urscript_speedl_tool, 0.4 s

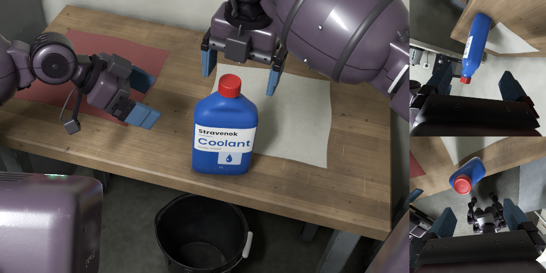R 82 479 580, 1 100 0, 93 -1 -38, 94. L -71 584 622, 83 55 8, -16 10 98, 94. Camera 1519, 4 73 68, 100 -5 0

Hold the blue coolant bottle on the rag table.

speedl(in_tool([0.083, -0.078, 0.028, -0.01, 0.00, 1.38]), a=5) # right
rq_move(0) # right
speedl(in_tool([0.038, 0.018, 0.112, 0.21, -0.29, 0.36]), a=5) # left
rq_move(0) # left
